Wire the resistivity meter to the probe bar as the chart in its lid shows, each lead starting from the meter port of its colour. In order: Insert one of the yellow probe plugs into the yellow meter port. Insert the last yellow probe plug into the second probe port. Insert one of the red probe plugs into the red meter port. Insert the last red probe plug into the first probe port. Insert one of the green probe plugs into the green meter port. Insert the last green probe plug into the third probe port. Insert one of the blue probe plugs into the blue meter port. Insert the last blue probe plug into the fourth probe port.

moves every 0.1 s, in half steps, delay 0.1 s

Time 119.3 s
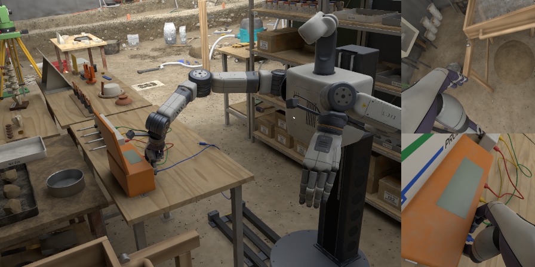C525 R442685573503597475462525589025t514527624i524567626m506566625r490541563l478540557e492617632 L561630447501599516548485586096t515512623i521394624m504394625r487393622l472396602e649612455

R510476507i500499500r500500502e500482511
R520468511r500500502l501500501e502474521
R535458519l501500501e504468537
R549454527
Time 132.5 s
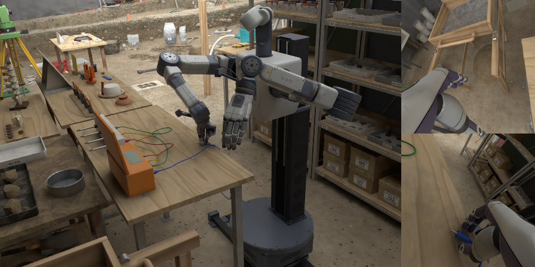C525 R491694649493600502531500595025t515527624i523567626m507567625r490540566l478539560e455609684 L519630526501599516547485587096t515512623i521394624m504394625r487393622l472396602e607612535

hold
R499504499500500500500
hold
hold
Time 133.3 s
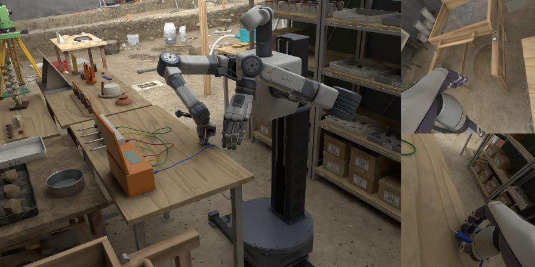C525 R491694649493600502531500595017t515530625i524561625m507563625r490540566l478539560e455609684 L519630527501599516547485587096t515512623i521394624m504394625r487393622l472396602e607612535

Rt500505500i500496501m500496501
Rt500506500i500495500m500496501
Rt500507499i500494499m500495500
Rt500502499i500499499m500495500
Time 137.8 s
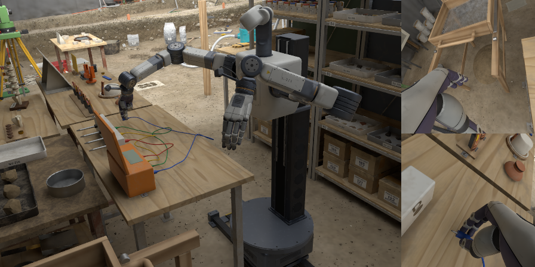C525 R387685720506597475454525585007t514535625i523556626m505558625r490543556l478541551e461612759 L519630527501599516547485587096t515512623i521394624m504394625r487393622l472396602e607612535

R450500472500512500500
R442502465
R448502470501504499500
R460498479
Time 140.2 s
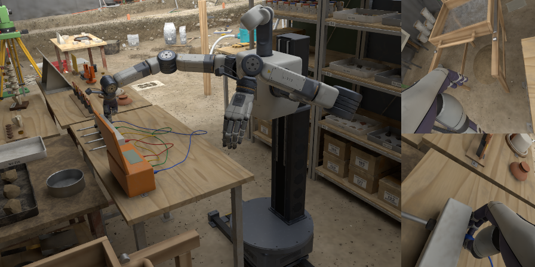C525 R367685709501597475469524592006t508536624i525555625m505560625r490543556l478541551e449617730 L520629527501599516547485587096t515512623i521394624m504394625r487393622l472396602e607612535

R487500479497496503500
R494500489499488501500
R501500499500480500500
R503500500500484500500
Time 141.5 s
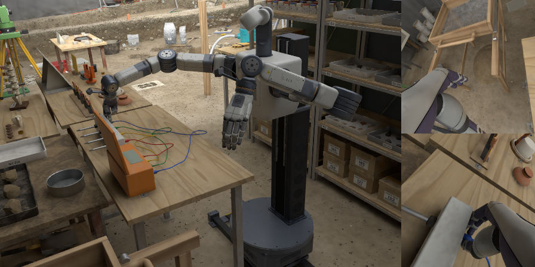C525 R368684709503597476461523589012t511533624i526559626m505562626r490543556l478541551e450615735 L519630527501599516547485587096t515512623i521394624m504394625r487393622l472396602e607612535

R510468501513498510500t503496500i499508499m501504499r500498506l500499503
R511470500514498511500t503498500i498504500m501500500r500498506l501498506e509472514
R511476500513498510500t502500500i498500500r500500502l500499504e504476507
R506486500r500500502e506486505
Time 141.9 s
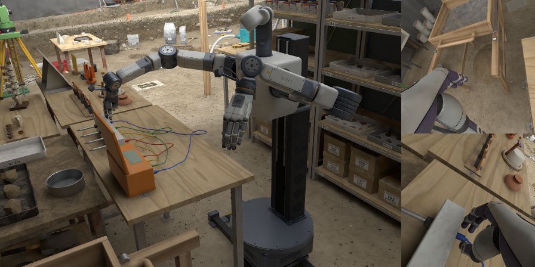C525 R370678709496599485458513590022t513529624i525567625m506566625r490541562l478540556e452610737 L519630527501599516547485587096t515512623i521394624m504394625r487393622l472396602e607612535

Rr500500502l500500502e501496501
R500500500500500500500t501500500
Rr500500502
Rr500500502l501500501
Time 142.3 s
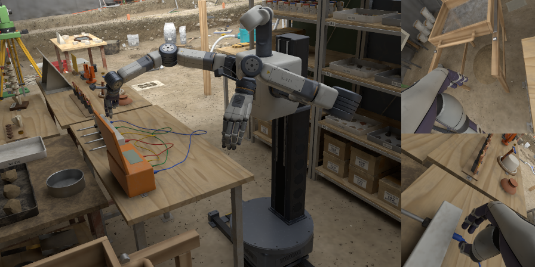C525 R370677709495599487458510590021t514529624i524565625m506565625r490541564l478540558e452609738 L519630527501599516547485587096t515512623i521394624m504394625r487393622l472396602e607612535

Ri500500501
Rt500496501i499505502m500497498
Rt500483503i498519503m499485486
Rt500470501i497531500m499478467
Rt501466498i494532497m500483461
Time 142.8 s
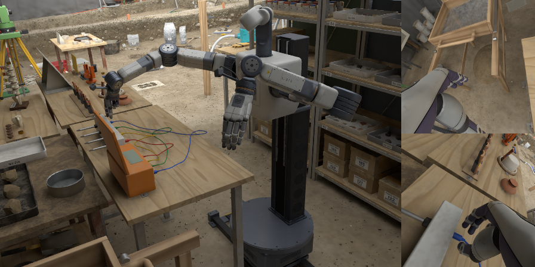C525 R370677709495599486458510590033t515518626i523579628m505554615r490541565l479540559e452609738 L519630527501599516547485587096t515512623i521394624m504394625r487393622l472396602e607612535

Rt501475497i494521496m501494470
Rt500487497i495509497m501500485l500499501
Rm501500494
Rm500501496
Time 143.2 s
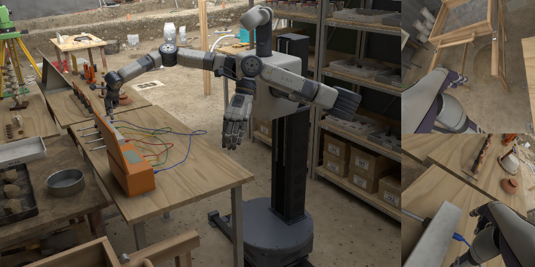C525 R370677709495599486458510590069t515489623i516604624m506543578r490541565l479539560e452609738 L519630527501599516547485587096t515512623i521394624m504394625r487393622l472396602e607612535

Rm500501497
Rt500510501i500494500
Rt500516500i500488500
Rt500515498i500488499
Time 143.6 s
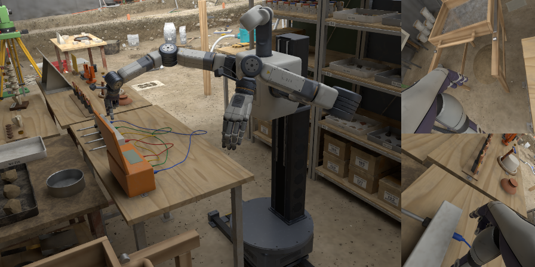C525 R370677709495599486458510590062t515494624i515598626m506544575r490541566l479539560e452609738 L519630527501599516547485587096t515512623i521394624m504394625r487393622l472396602e607612535

Rt500511492i500488489
Rt500512485i500487483
Rt501510486i501490485
Rt501512491i501491493
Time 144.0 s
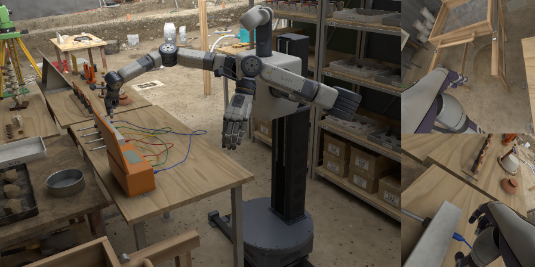C525 R370677709495599486458510590033t516512613i516579612m506544575r490541566l479539560e452609738 L519630527501599516547485587096t515512623i521394624m504394625r487393622l472396602e607612535

Rt501511496i501490498
Rt501509499i501490500
Rt501508499i501495500
Rt500499500
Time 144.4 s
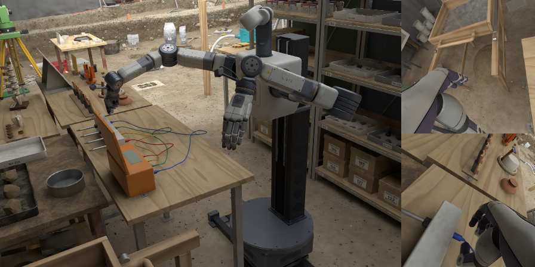C525 R370677709495599486458510590016t517525607i517567608m506543575r490541566l479539560e452609738 L519630527501599516547485587096t515512623i521394624m504394625r487393622l472396602e607612535

Rt500501498i501494497m500500498r500500499l500501498
Rt500500499i500498500m500500499r500500501l500501500
Rt501503500
Rt500502500i500498500r500500501
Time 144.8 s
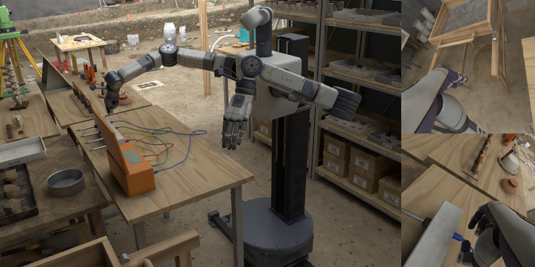C525 R370677709495599486458510590012t517527606i518564607m506543573r490541566l478539559e452609738 L519630527501599516547485587096t515512623i521394624m504394625r487393622l472396602e607612535

Rt500508498i501492497m500500498r500500497l501500498
R500502500t500501500i500501500m500500501r500499500l500499500
R500506500t500499501r500500501
R500514500l500500501
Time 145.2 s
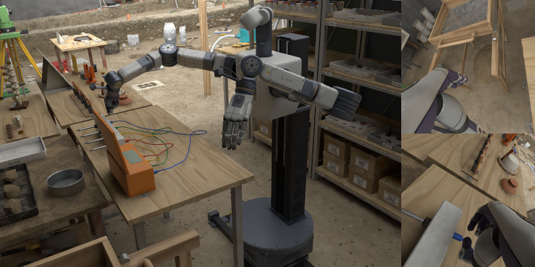C525 R370677709495599486458510590007t517531605i518562607m506543573r490540565l479539559e452609738 L519630527501599516547485587096t515512623i521394624m504394625r487393622l472396602e607612535

R500522500
R500528500
R500534500
R500538500
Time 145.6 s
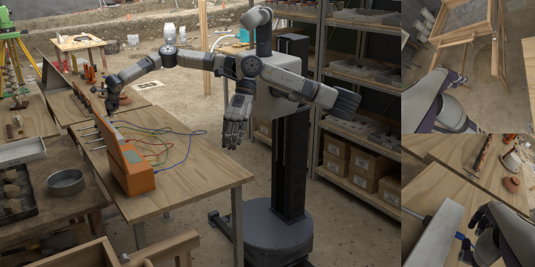C525 R370682709495599486458510590010t517529606i518565608m506543574r490540566l479539560e451612737 L519630527501599516547485587096t515512623i521394624m504394625r487393622l472396602e607612535

R500534500
R500528500
R500520500
R500514500
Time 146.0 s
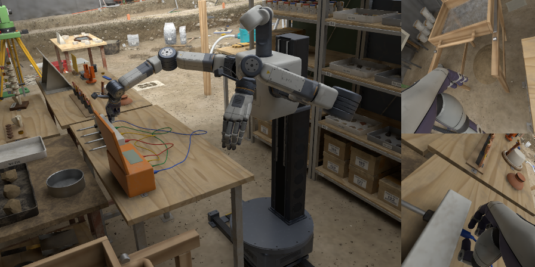C525 R370689709495599486458510590010t517529606i518565608m506543574r490540566l479539560e451615736 L519630527501599516547485587096t515512623i521394624m504394625r487393622l472396602e607612535

R500508500
hold
hold
hold
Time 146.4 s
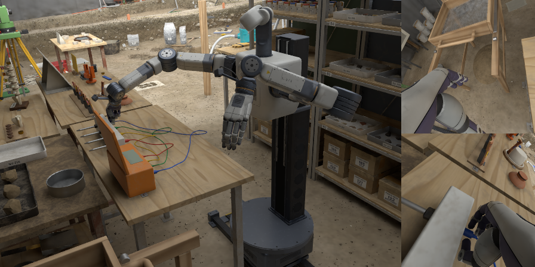C525 R370690709495599486458510590010t517529606i518565608m506543574r490540566l479539560e451615736 L519630527501599516547485587096t515512623i521394624m504394625r487393622l472396602e607612535

Rt500505500i500495500
hold
Ri500495500
Rt500499500i500495500
Rt500497500i500495500
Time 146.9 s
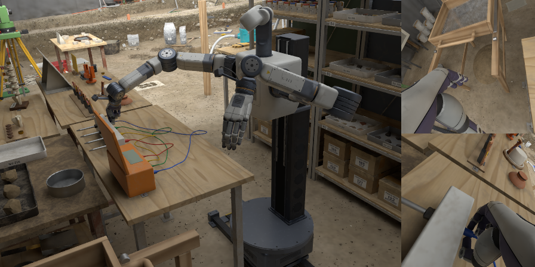C525 R370690709495599486458510590004t517533607i518560608m506543574r490540566l479539560e451615736 L519630526501599516547485587096t515512623i521394624m504394625r487393622l472396602e607612535

Rt500498500i500499500
Rt501510495i502491494m500500498r500500498l500500499
Rt503521489i504483487m500500497r500500497l501500497
Rt504526484i506478483m500500497r500500497
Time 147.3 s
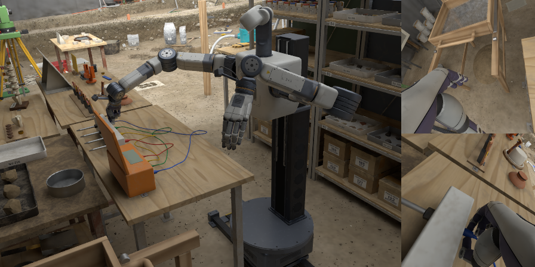C525 R370690709495599486458510590001t517534605i519557607m506543572r490540565l479539558e451615736 L519630527501599516547485587096t515512623i521394624m504394625r487393622l472396602e607612535

Rt504523485i505479484m500500497r500500497l501500497
R496498496t503524485i505477484m500500497r500500497
R491496489499498501500m500500497r500500497l500500498
R487496482t504523486m500500497r500500497l500500498
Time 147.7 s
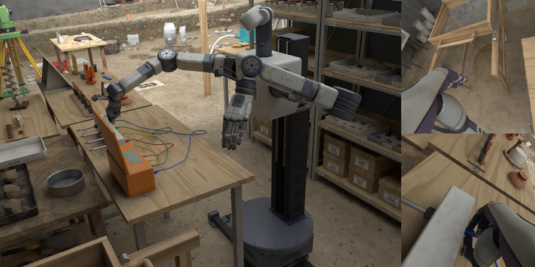C525 R370690709495599486458510590000t516536605i519557607m506543569r490540561l479539555e450616735 L519630527501599516547485587096t515512623i521394624m504394625r487393622l472396602e607612535

R485496478497498503500i506476482m500500497l500501498
R485496475i506475481m500500497r500501497l500501498
R486494474497496503500
R489492473i506475480m500501498l500501498
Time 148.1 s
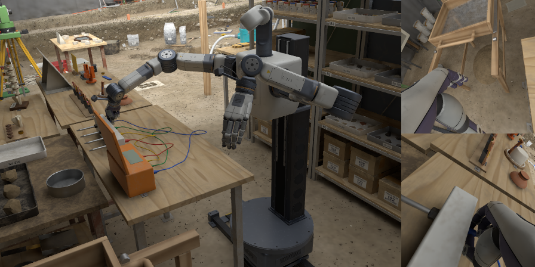C525 R369691708494599486458511590000t514539602i518558609m506543565r490541558l479540553e450616734 L519629527501599516547485587096t515512623i521394624m504394625r487393622l472396602e607612535

R491492475m500501498r499501498
R489490479t507520489i507473477m500501499
R490490482
R491492492500498500500
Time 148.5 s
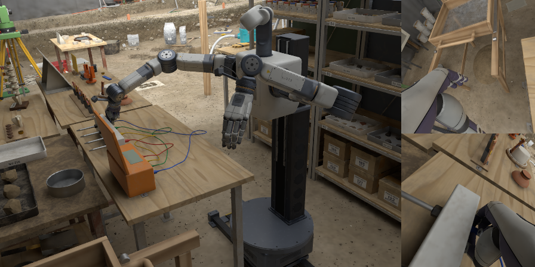C525 R369692706494599485457511590000t514543601i519554610m506547563r490542556l478541551e450617734 L520629527501599516547485587096t515512623i521394624m504394625r487393622l472396602e607612535

R497492506503500497500
R500492511504502498500t507520489i507475475r500501499l500501499
R499492510
hold
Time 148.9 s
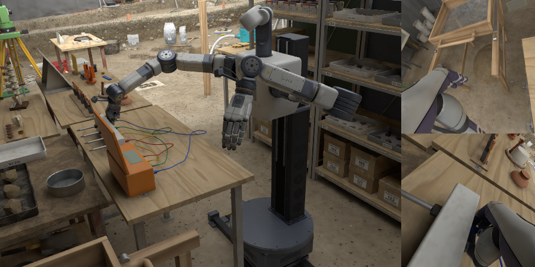C525 R370692707495599486458510590000t515544600i519552610m506546562r490542556l478542551e450616734 L519630526501599517547485587096t515512623i521394624m504394625r487393622l472396602e607612535

hold
Rt506516493i506479479m500499501r500500501l500499501
Rt503505500i502491490m500498504r500499504l500500503
Rt502491506i499507497m500498508r500498508l501498504
Rt502487505i499513497m500499510r500499506l501498505
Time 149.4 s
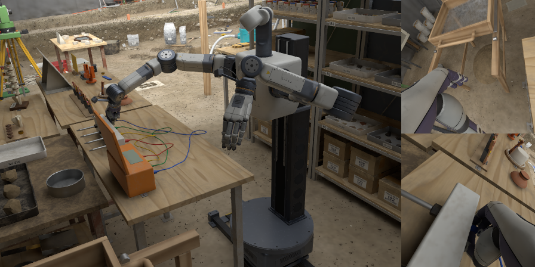C525 R370692707495599487458510590000t516543601i520553610m506544564r490542558l478542552e450616734 L519630526501599516547485587096t515512623i521394624m504394625r487393622l472396602e607612535

R497492509500500500500t502485505i498513497m500500509
Rt500491502i498509497m500500507r500500502
R500500500t500497501i499503500m500500503r500500502l500500502
Ri500499501m500500501r500500502
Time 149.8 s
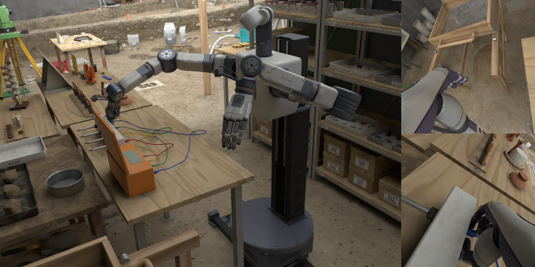C525 R369691708495599487458510590012t518528606i517567607m506543575r490541564l478540557e450616735 L519630527501599516547485587096t515512623i521394624m504394625r487393622l472396602e607612535

R501500501m500500499r500500502l500500502
R502498504
R503498506i500499500
Rl501500501
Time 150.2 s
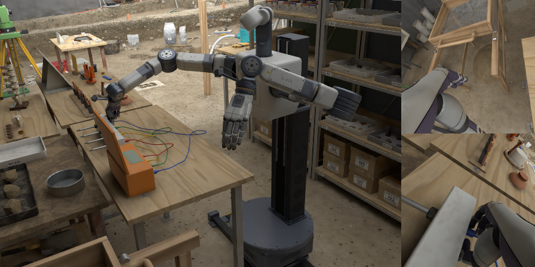C525 R370690709495599487458510590011t518528606i517566608m507543574r490541566l478540559e450616735 L519630527501599516547485587096t515512623i521394624m504394625r487393622l472396602e607612535

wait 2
Rt500498500i500502500
hold
R500496500i500501500
R501488501
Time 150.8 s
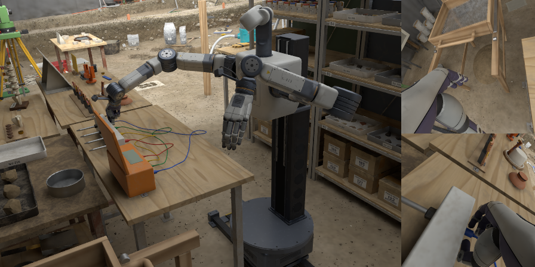C525 R370690709495599487458510590013t518527606i517567608m507543574r490541566l479540560e450616736 L519630527501599516547485587096t515512623i521394624m504394625r487393622l472396602e607612535

R509478505
R517466508
R529454516e515482545
R542442523e523478560
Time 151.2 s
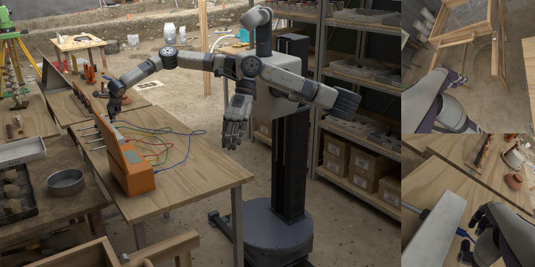C525 R373683711495599487457510590013t518527606i517567608m507543574r490541566l479540560e453612741 L519630526501599516547485587096t515512623i521394624m504394625r487393622l472396602e607612535

R553436531
R562432534
R568430536
R568430536
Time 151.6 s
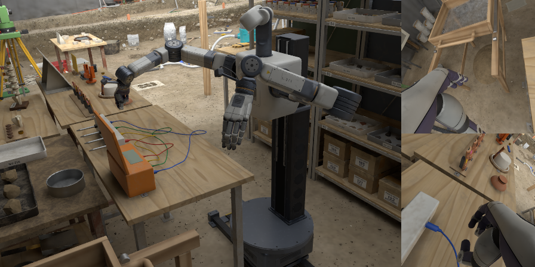C525 R386668718494599487458510590013t518527606i517567608m507543574r490541566l479540560e460607757 L519630527501599516547485587096t515512623i521394624m504394625r487393622l472396602e607612535

R565434536
R560440535
R550448528
R539460520
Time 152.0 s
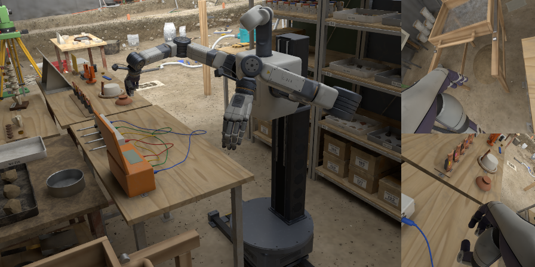C525 R399655725494599487458510590013t518527606i517567608m507543574r490541566l479540560e469607770 L519630527501599516547485587096t515512623i521394624m504394625r487393622l472396602e607612535

R524476512
R509492505
hold
hold
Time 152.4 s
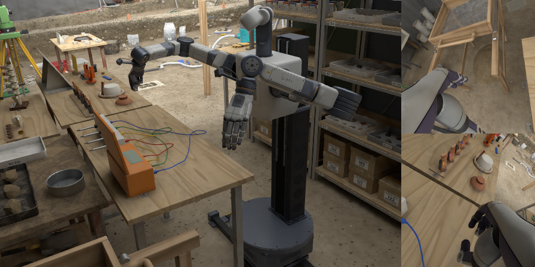C525 R402652727495599487458510590013t518527606i517567608m507543574r490541566l479540560e471607772 L519630526501599516547485587096t515512623i521394624m504394625r487393622l472396602e607612535

hold
R505504483499500499500
R512508464
R520514441497498497500
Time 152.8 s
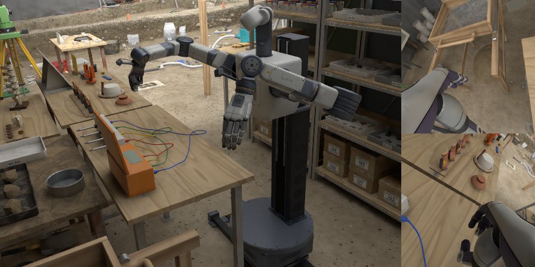C525 R404653723495599486458511590013t518527606i517567608m507543574r490541566l479540560e470607771 L519630527501599516547485587096t515512623i521394624m504394625r487393622l472396602e607612535

R525520421496498496500e476480464
R531524406496498496500e470478453
R534524400496498496500e467480444
R534526397493496496500
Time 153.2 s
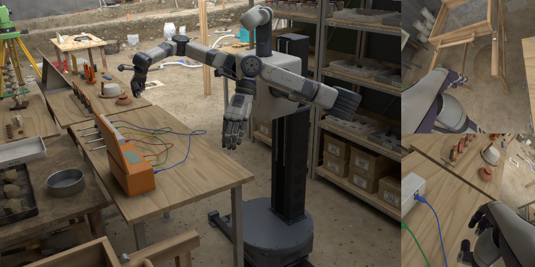C525 R410658704498599483457514589013t518527606i517567608m507543574r490541566l479540560e464603761 L519630527501599516547485587096t515512623i521394624m504394625r487393622l472396602e607612535

R532528399493496496500
R531530403494496495500
R530534407494496495500
R527538416494498495500
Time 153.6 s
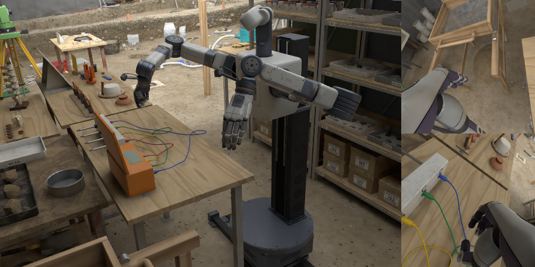C525 R417664682502598479455520587013t518527606i517567608m507543574r490541566l479540560e457602747 L519630527501599516547485587096t515512623i521394624m504394625r487393622l472396602e607612535

R525542424496498496500e478502441
R522542433494498497500
R520540441496498499500
R516532457497498497500
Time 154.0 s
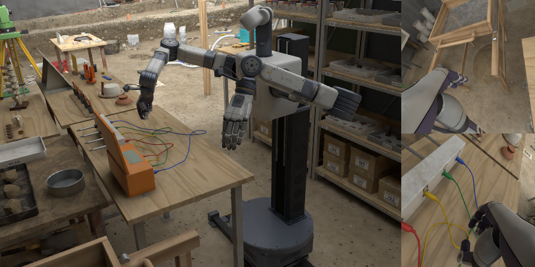C525 R422673667505597476454523586013t518527606i517567608m507543574r490541566l479540560e452603735 L519630526501599516547485587096t515512623i521394624m504394625r487393622l472396602e607612535

R509520470
R504510484
R503506491
hold
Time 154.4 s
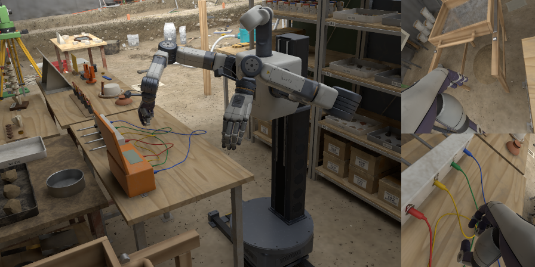C525 R423676663506597475454524585013t518527606i517567608m507543574r490541566l479540560e451605731 L519630527501599516547485587096t515512623i521394624m504394625r487393622l472396602e607612535

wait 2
Rt500502499i500498499
R500500500t500506498i501494498m500500498r500500498l500500498
R497502497t500503499i501497499m499500500r500499500l500499500
R493504496501500501500t500506498i501495498m500500498r500500498l500500498
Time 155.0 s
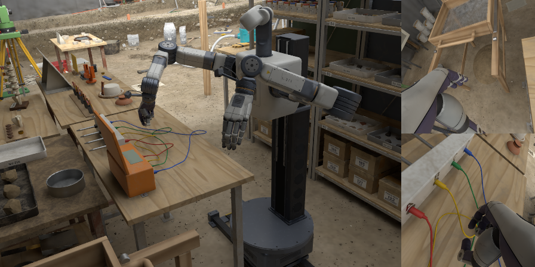C525 R423677663506597475454524585007t518531605i518563606m506543573r490540565l479539559e451605730 L519630527501599516547485587096t515512623i521394624m504394625r487393622l472396602e607612535

R488508492t499498501i499502501m500500501r500500501l500500501
R484510491503502503500t500497502
R481512488503502503500
R481512488503502503500
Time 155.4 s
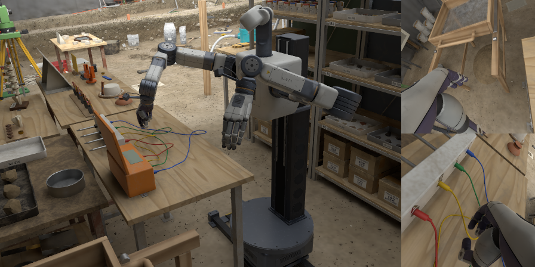C525 R420679661504597477454522586010t518529606i518565607m506543574r490540566l479539559e450606727 L519630527501599516547485587096t515512623i521394624m504394625r487393622l472396602e607612535

R481514488503502503500
R480514486503502503500
R478512488503502503500
R480512486503502503500
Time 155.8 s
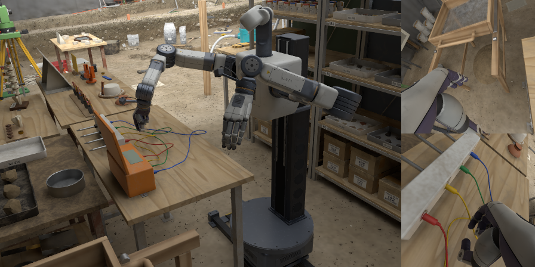C525 R416682658502598479455519587010t518529607i518565607m506543574r490540566l479539559e449607721 L519630527501599516547485587096t515512623i521394624m504394625r487393622l472396602e607612535

R481514488503502503500
R480514486504502504500
R478512488
R478512488503502503500
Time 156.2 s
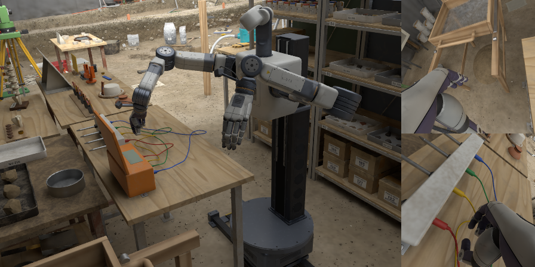C525 R411684655500598482456516588010t518529607i518565607m506543574r490540566l479539559e449609716 L519630526501599516547485587096t515512623i521394624m504394625r487393622l472396602e607612535

R480514489503502503500
R481514488503502503500
R480512486503502503500
R480512486503502503500
